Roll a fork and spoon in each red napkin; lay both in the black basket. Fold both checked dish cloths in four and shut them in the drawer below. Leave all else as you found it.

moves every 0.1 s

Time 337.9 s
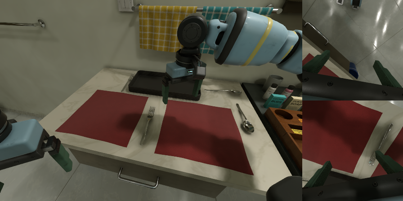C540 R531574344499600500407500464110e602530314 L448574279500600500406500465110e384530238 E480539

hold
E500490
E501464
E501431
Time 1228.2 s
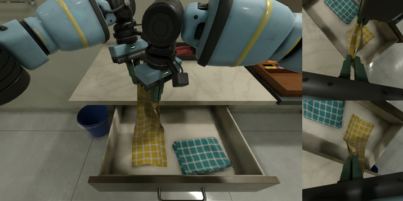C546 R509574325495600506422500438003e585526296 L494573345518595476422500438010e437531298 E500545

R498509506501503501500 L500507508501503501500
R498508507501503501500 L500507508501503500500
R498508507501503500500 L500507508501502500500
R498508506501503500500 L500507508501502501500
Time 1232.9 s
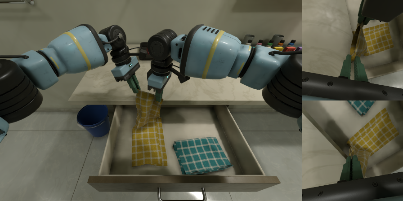C546 R513595347498600501459500409003e576539299 L491595358532593485459500409010e435543299 E500545

R500503504 L500504503
L500501501
R500500500
hold
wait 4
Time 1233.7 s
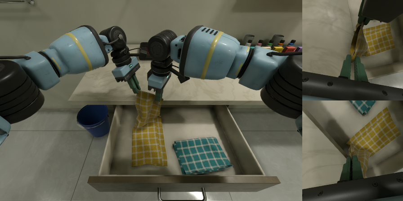C546 R513595347498600501459500409003e575539299 L491595358532594486460500408010e436543299 E500545

R501496497500497500500 L499496495500497500500
R501493494500494500500 L499493490500494500500
R501491493500493500500 L499491487500493499500
R502492493499493500500 L499492487500494499500
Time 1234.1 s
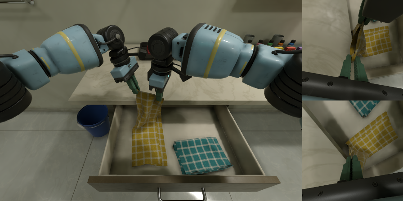C546 R514593345498600501466500406003e577538299 L491593355534593488466500406010e428542298 E500545

R502492494499493500500 L499492488500494500500
R502492493500493500500e505492499 L499492487499493500500
R501494491500492500500 L499495485499492500500
R501498489500491500500 L499498481500490500500
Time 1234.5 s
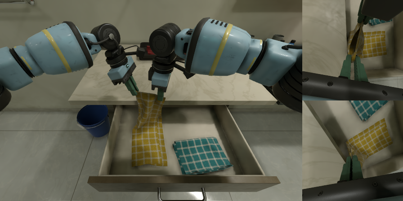C546 R514590342498600500477500403003e580536298 L490590349535593491477500403010e420540296 E500545

R501500488500490500500 L500500479500490500500
R501500488500490500500 L500500479500491500500
R502500488500490500500 L499500480500491500500
R502500488499490500500 L499500480499491500500
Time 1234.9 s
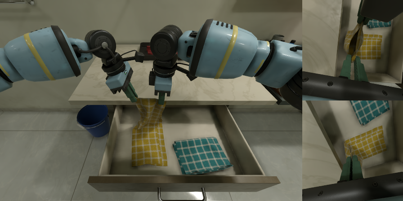C546 R515590337498600500492500400003e583536298 L490590340536593497491500400010e411539293 E500545

R501502487499493500500 L499502482499493500500
R500504487500497500500 L500504484500496500500
R500505487500498500500 L500505485500498500500
R501505487500498500500 L500505485500498500500e494497497
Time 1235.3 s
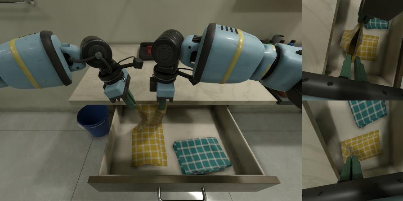C546 R515591331498600500499500400003e586537297 L490591333536593500499500400009e406538290 E500545

R501504487500498500500e505499499 L500505485500498500500
R500504487500497500500e504498499 L500504484500498500500
R500504486500497500500 L500505484499498500500
R500506486499498500500 L500506485499498500500
